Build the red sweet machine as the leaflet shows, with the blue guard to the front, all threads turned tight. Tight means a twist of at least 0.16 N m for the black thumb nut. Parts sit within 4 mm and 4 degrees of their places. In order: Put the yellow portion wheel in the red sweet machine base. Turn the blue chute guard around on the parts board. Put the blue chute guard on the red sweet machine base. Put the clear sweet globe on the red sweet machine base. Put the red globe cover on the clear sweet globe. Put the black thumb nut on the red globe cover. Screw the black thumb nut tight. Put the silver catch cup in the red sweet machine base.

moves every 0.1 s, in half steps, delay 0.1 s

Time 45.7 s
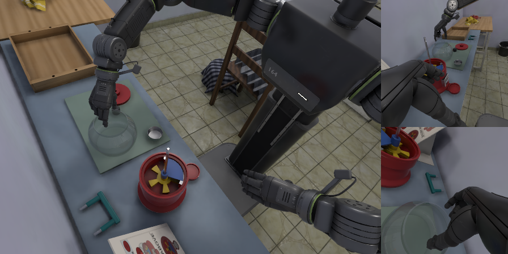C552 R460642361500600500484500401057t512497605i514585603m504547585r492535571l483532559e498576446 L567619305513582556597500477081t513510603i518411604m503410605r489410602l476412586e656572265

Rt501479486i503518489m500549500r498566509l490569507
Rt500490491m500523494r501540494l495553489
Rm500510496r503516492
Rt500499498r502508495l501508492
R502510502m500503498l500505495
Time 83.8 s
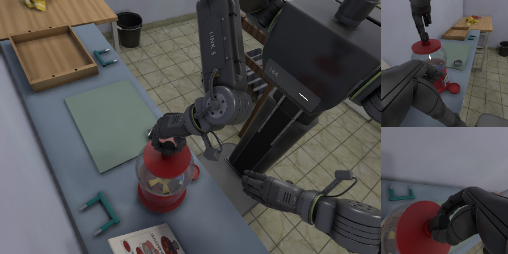C552 R505613319501600502404501527025t512517605i520554605m506556605r492536547l482536543e521534381 L567619304513582556597501477081t513510603i518411604m503410605r489410602l476412586e656572265

R501500504500520500500
hold
hold
hold
R500500502500498500500t502512498i499496499m499495499
R500500502500488500500t500501500i500499500m500499500e491504506
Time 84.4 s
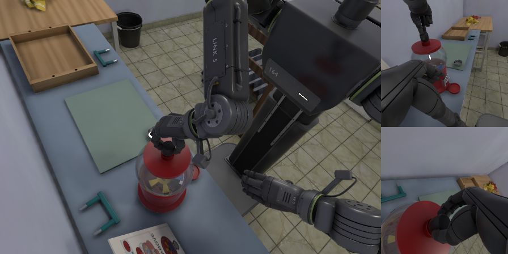C552 R505613319501600502409500541025t512517605i520554605m506557605r492536547l482536543e526534376 L567619305513582556597501477081t513510603i518411604m503410605r489410602l476412586e656572265

R502500502500452500500t500499500i500501500m500501500
R502500502500412500500t500499500i500502500m501502500
R504500501498384500500t500498500i500502500m500502500e440496582
R505498503498372500500t499498500i500503500m500503500e417520602
R505498503496368499500t499497500i500507500m500505500r500499502l500500501
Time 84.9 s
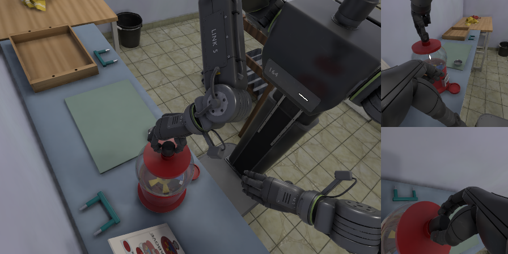C552 R505613318500600503400500502031t512514605i520556605m506559606r492536547l482536543e521532384 L567619304513582556597501477081t513510603i518411604m503410605r489410602l476412586e656572265

R505496503496366499500t500499500r500498505l500498504
R505498503496366499500t501501500i500505500m499503500r500500504l500499503e443528600
R505496505496368501500r500500502l501498504
R503496506496374499500r500500502l500500502
R503496506496382499500e465548555
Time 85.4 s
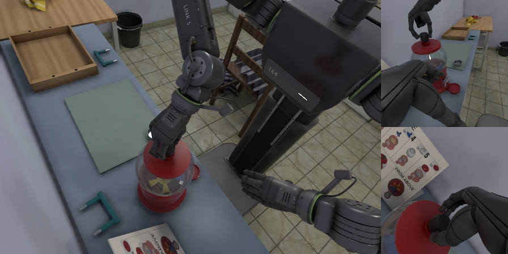C552 R506613319500600502442501418038t512514605i520563605m505564606r492535551l482534547e506538405 L567619305513582556597501477081t513510603i518411604m503410605r489410602l476412586e656572265

R498496502496386499500l500500501
R498496502496384499500r500500502l500500501
R499498504497378496500
R499498506497372496500l500500501e477608474
R501498506497368496500r500500502l501499501
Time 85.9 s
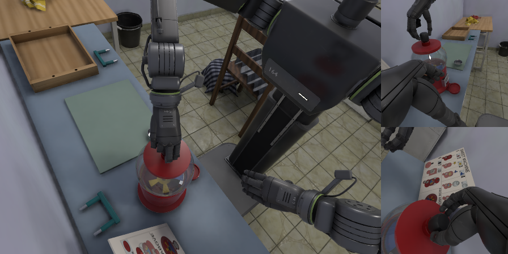C552 R506613319498600501524502403037t512514605i520564605m505564606r492534554l481534549e498554413 L567619305513582556597501477081t513510603i518411604m503410605r489410602l476412586e656572265

R503498506497366496500l501499501
R503498506497386496500e516536410
R505498503499426496500
hold
hold
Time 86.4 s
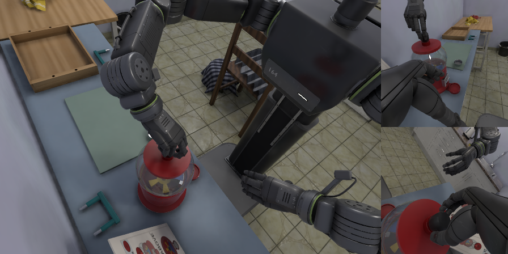C552 R505613319500600499589500454037t512514605i520564605m505564606r492534556l482533550e499566400 L567620304513582556597500477081t513510603i518411604m503410605r489410602l476412586e656572265

hold
hold
R501498504500502500500t500504500i500498500m500497500
R500500502500504500500t500506500i500495500m500494500
R501498504500506500500t500506500i500495500
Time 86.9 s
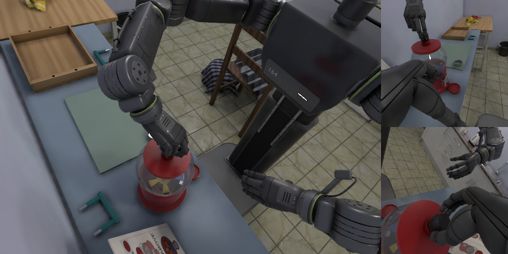C552 R506613320500600500591500459036t512515605i520563605m505563606r492534556l482533550e499566399 L567619305513582556597500477081t513510603i518411604m503410605r489410602l476412586e657572265

R501500504500514500500t500505500i500495500m500495500
R501498504500548500500t501512497i499496499m500495498r500500499
R500500502500588500500t503523492i499491497m500489495r500500497l500500498e486474568
R500498502498616500500t503527490i499489496m500488494
R502498502498626498500t503524492i499490497m500489496l501500498e502422569
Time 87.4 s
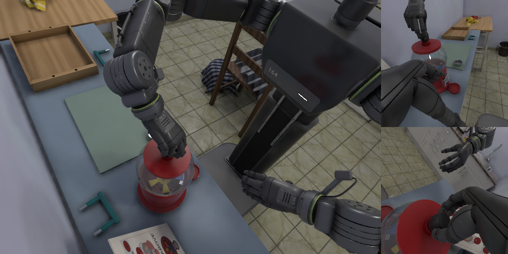C552 R506613319499600501578501437026t512520605i520558605m505559605r492534555l482533549e498564405 L567619304513582556597501477081t513510603i518411604m503410605r489410602l476412586e657572265

R502496502496624499500t503526491i498487497m499486495r500500498l501500498
R504496499496620499500r500500498
R502498500498614498500t503524492i498488497m499487496r500500498l500500498
R502498502498608498500t502522493i498490498m500490497r500500498l500500498e560388461
R500498502500608498500t502520494i499493498m501492497r500500498e536444463
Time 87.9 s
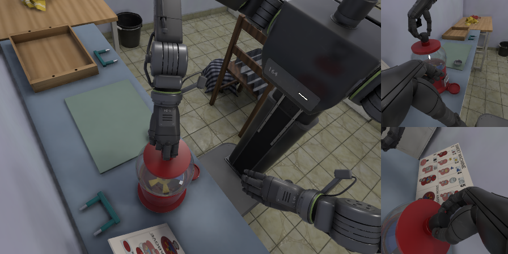C552 R506613319500600501500501400025t513520605i520557605m504558605r492534551l483533546e502542412 L567619305513582556597500477081t513510603i518411604m503410605r489410602l476412586e656572265

R500498500498616500500t502516496i499494499m501493498r499500498l500500498e519486458
R498498500498626500500t502512497i499495499m500493498r499500498l500501498
R498498500498632502500m500494498r500501498
R498498498498632502500t502511498m500493498
R498498500500632502500t502513497r500501499l500501499
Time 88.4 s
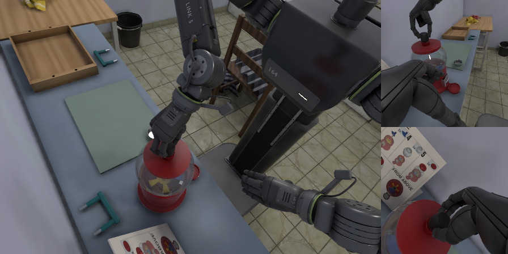C552 R506613319502600500424501435026t512520604i520558605m505559605r492534548l482534543e509535402 L567619305513582556597500477081t513510603i518411604m503410605r489410602l476412586e656572265

R498498502502634502500t502517496i499494499m500493498r500501499e556500394
R499498504502634502500t503517496e570498392
R498498502502620502500i499496499r500501499e576496401
R500498502502582502500t503516496m500495498
Rt503515497i499497499
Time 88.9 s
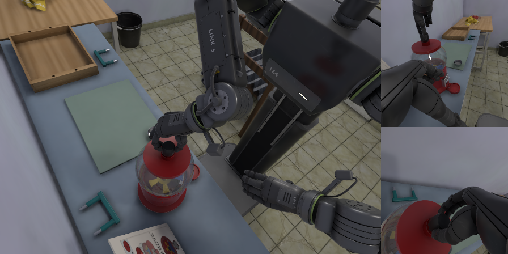C552 R505613319501600499403501524026t512518605i520557605m505557605r492536547l482535543e521534382 L567619304513582556597501477081t513510603i518411604m503410605r489410602l476412586e656572265

Rt504514497
Rt505515497
Rt505516496
Rt504515497
Rt501507499i500498500m500498500
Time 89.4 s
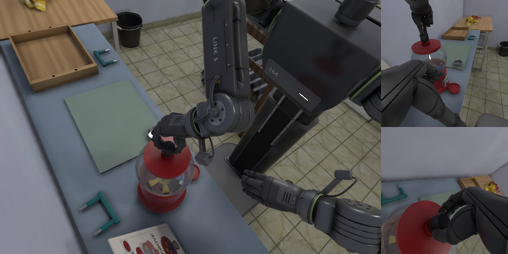C552 R505613319500600499409500541026t512519605i519557605m505558605r492536547l482535542e524534377 L567619305513582556597501477081t513510603i518411604m503410605r489410602l476412586e656572265

R500498502500496498500t500499500i500499500m500501500
R500498502500466498500t500499500i500501500
R500500502500424500500t500498500i500502500m500502500
R503500504500390500500t500498500i500503500m500502500e452488574
R505498505500374500500t500497500i500505500m500504500e420518600
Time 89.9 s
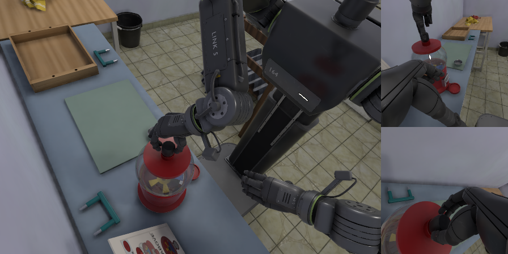C552 R505613319500600499401500516031t512515605i520559605m505560605r492536547l482535542e522533381 L567620304513582556597501477081t513510603i518411604m503410605r489410602l476412586e656572265

R505498505500368500500t500498499r500499503l500499501e412538609
R503498504500366500500t501499499i500503500l500499504
R503498504498366500500t501501500m500501500r500498506
R505498503498366500500m500501500r500499503l500499505e454534592
R505498505498372500500
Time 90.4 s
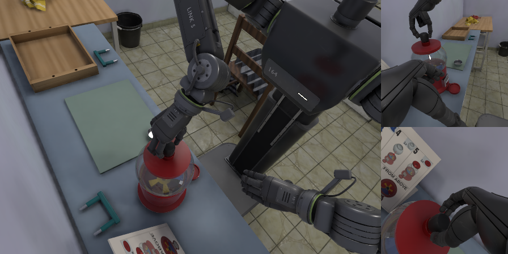C552 R505613319501600501430501428037t512514604i520563605m505563605r492534551l482534546e507537402 L567619305513582556597501477081t513510603i518411604m503410605r489410602l476412586e656572265

R501498506498378500500r500500502l501499503
R499496504496382501500e463568543
R496498503496382499500
R496498503496378499500r500500502
R498500502497374496500e475610476
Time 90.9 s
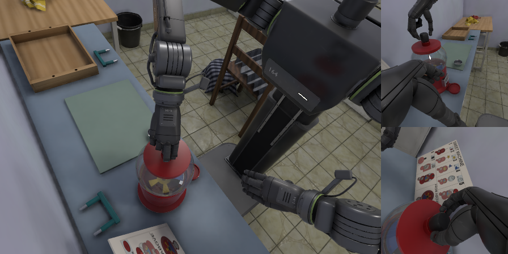C552 R506613319499600501512501401037t512514605i520563605m505564605r492534554l483532550e500548414 L567619305513582556597501477081t513510603i518411604m503410605r489410602l476412586e656572265

R501498504497368496500
R503498504497366496500
R505498503497378496500e517540405
R507498503499418496500
R507498503499458496500
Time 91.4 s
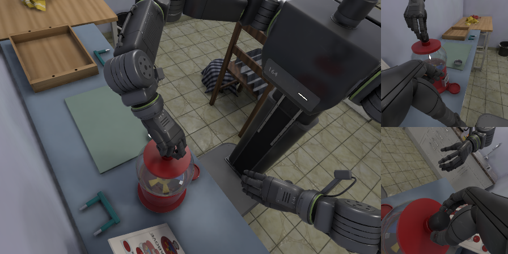C552 R505613320499600500586501449037t512514605i520563605m505564605r492534555l483532550e498566404 L567620305513582556597500477081t513510603i518411604m503410605r489410602l476412586e656572265

hold
R501498506
hold
Rt500502500i500499500m500499500
Rt500506500i500495500m500495500
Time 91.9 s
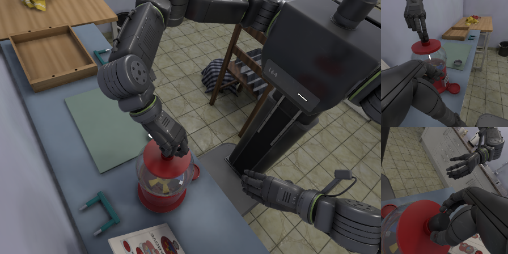C552 R506613320501600499591499459037t512514605i520563605m505564605r492534555l483532550e499567399 L567619305513582556597500477081t513510603i518411604m503410605r489410602l476412586e657573265

R500500502500504500500
R501500504500506500500t500505500i500495500m500495500
R501498504500508500500t500505499i500499500m500498500
R501498504500536500500t502517495i499493498m500493497r500500498l500501499
R502500502500576500500t503528490i499487496m500488495l500500498e486476559
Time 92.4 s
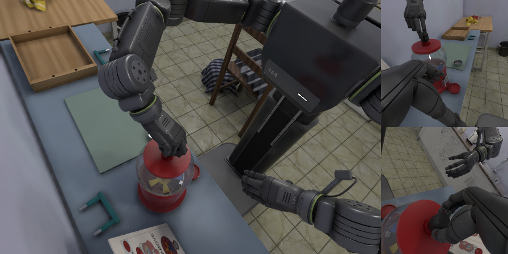C552 R506613320500600500589499455028t512519605i520559605m505560606r492534555l483532550e499566400 L567619305513582556597501477081t513510603i518411604m503410605r489410602l476412586e657573265

R502500502500610500500t504528489i499486496m500487495r500500497
R502498502500624500500t503529489i498485496m499486495l501500498
R502498502498626498500r500500498l501500498e513406548
R502498500496624499500t503526490i497486496m499487495r500500498
R502498500496618499500t503523492i498489497m500490496r499500498l500500498
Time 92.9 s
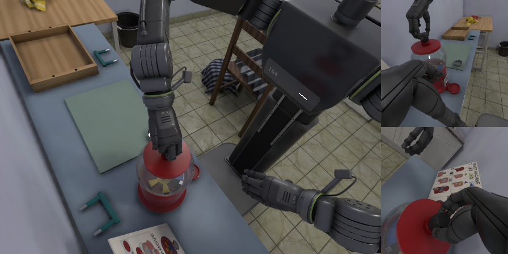C552 R506613319499600501530501404025t513521604i520558605m504558605r492534552l483533547e497556412 L567619305513582556597500477081t513510603i518411604m503410605r489410602l476412586e656572265

R502498500498612498500t502520494i499491498m501492498r499500498l500500498e559382465
R500498502500608498500t502518495i499492498m501493498r500500498e538438465
R500498500500616498500t502516496i499493498m500493498r500501498l500501498e516486463
R498498500498624500500t502514496m500494498
R498498500498630502500t503514497
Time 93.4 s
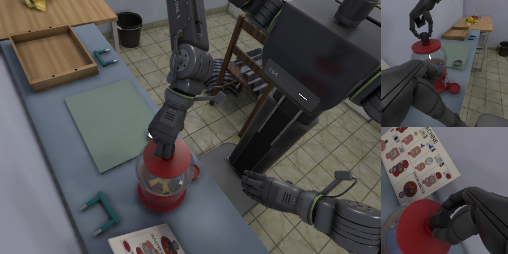C552 R506613319501600501449502414026t512520604i520558605m505559605r492534549l482533544e506536408 L567619304513582556597500477081t513510603i518411604m503410605r489410602l476412586e656572265

R498498500498632502500t502517496m500493498r500501499l500501499e542490405
R498498500500634502500t502523493i498489498m500490497e552490395
R498498500500634502500t503525492e560494394
R498500502502634502500r500501499l500501500e574494391
R498498502502626502500t504523493i499492497m499492497e575500399
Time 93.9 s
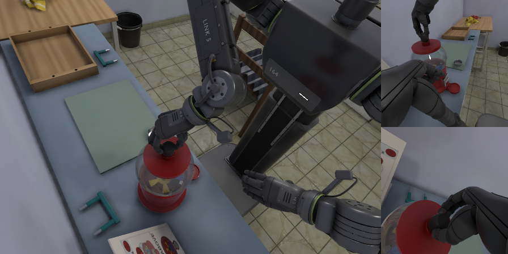C552 R505613319501600499400501493025t512519605i520557605m506557605r492535547l482534543e514534390 L567619305513582556597501477081t513510603i518411604m503410605r489410602l476412586e656572265

R500498502502590502500t503520494i499494498m499494498
R500498502500548500500t503517496i499496499m500496499
R500498502500518500500t504515496
hold
Rt505515497i499496499m500496499
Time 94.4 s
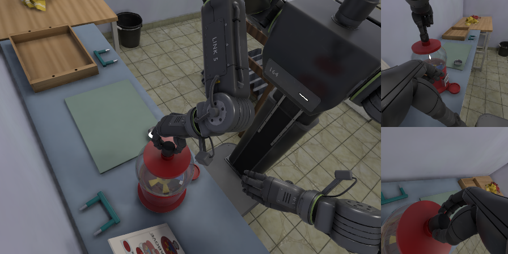C552 R505613319500600499409500540026t511518605i520557605m505558605r492536547l482535543e524534378 L567619305513582556597500477081t513510603i518411604m503410605r489410602l476412586e656572265

R500498502t504517496i499495499m500495498
Rt502509498i500498499m500498499
R500498502502498498500t499500500i501500500m501500500
R500500502502474498500t500499500i500501500m500501500
R500500502502432498500t500499500i500502500m500502500
R503500504500396498500t501499500i500503500m500502500
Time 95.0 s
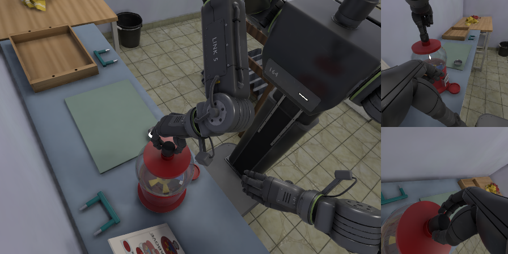C552 R505613319500600499407500537029t511516605i520557605m505559605r492536547l482535543e524534378 L567619304513582556597501477081t513510603i518411604m503410605r489410602l476412586e656572265

R505498505500376498500t500498500i500503500m500503500e428508594
R507498505500368500500t500497499i500504500m500504500e412534609
R505498505498368500500t499497499
R503498504498366500500t500499500r500498502l500500502
R505498503498366500500t501501500i500501500r500498505l501498504e450534594
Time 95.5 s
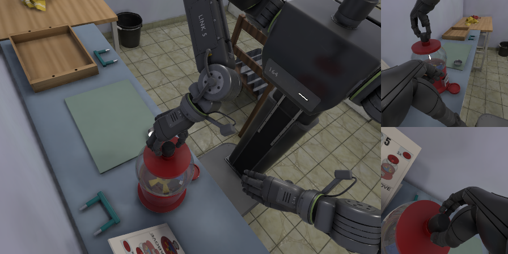C552 R505613319500600500411501455038t512513604i520562605m505563605r492536547l482535543e510536397 L567619305513582556597501477081t513510603i518411604m503410605r489410602l476412586e656572265

R505498503498370500500t501502500r500499504l500499503
R503498504498376500500t501502500r500500503l500498504
R499498504496380499500r500500502l500499503e465562545
R496498503496382499500
R496496501496380499500r500500502
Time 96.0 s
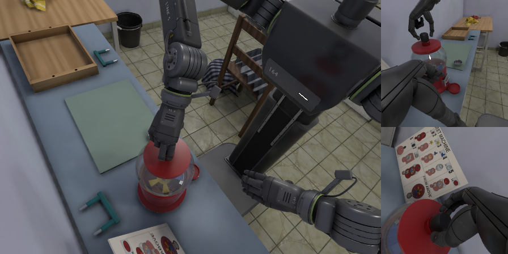C552 R506613319500600502484502401037t512514604i520563605m505564605r492534552l482533548e502544412 L567619305513582556597501477081t513510603i518411604m503410605r489410602l476412586e656572265

R498498502498376498500l500500501
R501498504497370496500r500500502e487596450
R503498506497366496500
R505498503497372494500e516548408
R507498503499408494500
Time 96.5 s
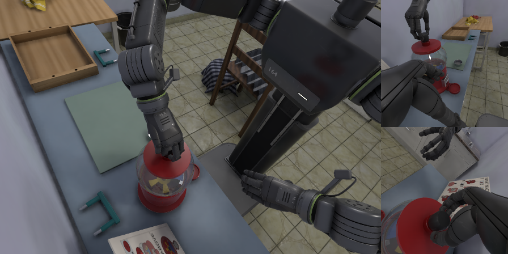C552 R505613320498600501567502426037t512514604i520563605m505564605r492534555l482533550e497564408 L567619305513582556597500477081t513510603i518411604m503410605r489410602l476412586e656572265

R507496503499450496500
hold
hold
R501498504
hold
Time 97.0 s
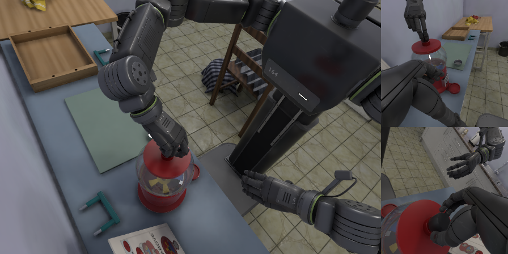C552 R506613320500600500591500459037t512514604i520563605m505564605r492534555l482533550e499567399 L567619305513582556597501477081t513510603i518411604m503410605r489410602l476412586e656572265

hold
R500500502500502500500t500505500i500496500m500495500
R501500504500504500500
R501498504500506500500i500496500m500495500
R501498504500514500500t501500500i500501500m500499500
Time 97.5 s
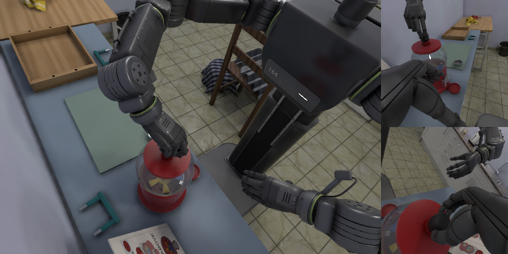C552 R506613319500600500591500458031t512517604i520561605m505560605r492534555l482533550e499567399 L567619304513582556597501477081t513510603i518411604m503410605r489410602l476412586e656572265

R501498504500548500500t501511498i500496499m500495498r500500499e490484536
R500500502500588500500t502521494i499490498m500490496r500500498l501500498
R501498504500616500500t503529490i499486497m499487495
R503498504498626498500t504530489i498486496m499486495r500500498e500426569
R504498501496626499500t504530488i498484495m499484494r500500498l501500498
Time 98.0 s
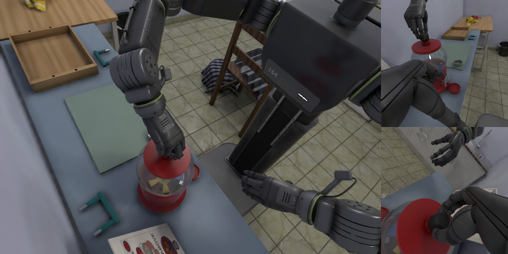C552 R505613319499600501566502425026t512520604i520559605m505558605r492534553l482533548e497562408 L567619305513582556597501477081t513510603i518411604m503410605r489410602l476412586e657572265

R504498501496624499500r500500498
R502498502496616499500t504528490i498486496m500486495r500500498l500500498
R502498502498610498500t504525491i498488497m500488496r500500498l500500498e556394461
R502498502500610498500t504522493i499490498m500490497r499500498e532452464
R500498500500618500500t504518495i499492498m500492497r499500498l500501498e517490456
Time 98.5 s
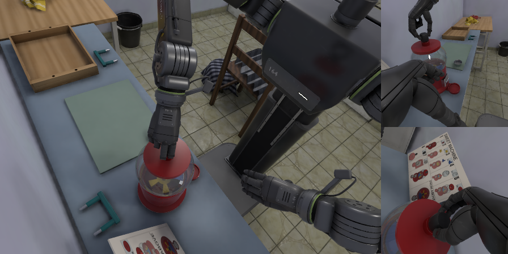C552 R505613319500600500483501401025t511520604i520558605m505558605r492534550l483533546e504538410 L567619305513582556597500477081t513510603i518411604m503410605r489410602l476412586e656572265

R500498500498626502500t505515497i499493499m501493498
R500498500499630504500t504512497i499494498m500494498r500501498
R500498500499632504500t503511498i499495499l500501499e543490403
R500498500500632502500m500495499r500501499e556488394
R498498500500634502500t503516496i499493499m500493498r500501500e564492393
